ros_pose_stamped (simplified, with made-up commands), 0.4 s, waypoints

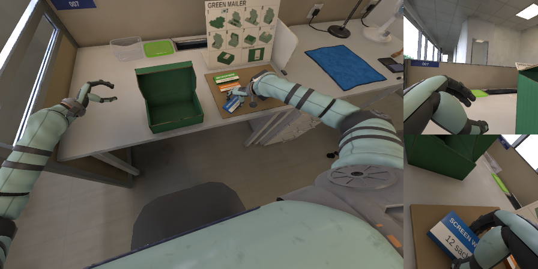R 532 -328 21, 0 0 -100, 84 54 0, 50, tips 13 9 104, 18 72 105, 4 72 105. L 605 186 147, 25 -83 -50, -93 -6 -37, 36, tips 12 -15 104, 17 -64 105, 3 -63 105. Base. Head -16 53. Camera 152 -21 551, 42 -17 -89, -28 -96 5
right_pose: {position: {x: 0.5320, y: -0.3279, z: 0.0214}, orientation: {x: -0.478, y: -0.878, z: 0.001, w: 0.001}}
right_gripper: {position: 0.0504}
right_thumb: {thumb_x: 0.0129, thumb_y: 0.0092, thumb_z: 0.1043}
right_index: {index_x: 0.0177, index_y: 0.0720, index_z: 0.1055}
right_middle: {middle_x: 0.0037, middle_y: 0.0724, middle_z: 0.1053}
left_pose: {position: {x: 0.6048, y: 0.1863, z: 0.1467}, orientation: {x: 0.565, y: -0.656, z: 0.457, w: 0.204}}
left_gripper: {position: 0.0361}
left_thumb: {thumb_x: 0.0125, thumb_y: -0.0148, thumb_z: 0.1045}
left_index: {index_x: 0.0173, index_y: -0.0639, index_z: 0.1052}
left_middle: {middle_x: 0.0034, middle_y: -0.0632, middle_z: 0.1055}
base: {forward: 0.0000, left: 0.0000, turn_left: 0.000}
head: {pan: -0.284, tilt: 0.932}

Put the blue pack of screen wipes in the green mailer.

right_pose: {position: {x: 0.5321, y: -0.3280, z: 0.0376}, orientation: {x: -0.478, y: -0.878, z: 0.000, w: 0.001}}
right_gripper: {position: 0.0347}
right_thumb: {thumb_x: 0.0139, thumb_y: 0.0262, thumb_z: 0.1023}
right_index: {index_x: 0.0177, index_y: 0.0600, index_z: 0.1045}
right_middle: {middle_x: 0.0037, middle_y: 0.0654, middle_z: 0.1043}
left_pose: {position: {x: 0.6049, y: 0.1864, z: 0.1466}, orientation: {x: 0.565, y: -0.656, z: 0.457, w: 0.204}}
left_thumb: {thumb_x: 0.0126, thumb_y: -0.0151, thumb_z: 0.1047}
left_middle: {middle_x: 0.0034, middle_y: -0.0633, middle_z: 0.1055}
base: {forward: 0.0001, left: 0.0001, turn_left: 0.000}
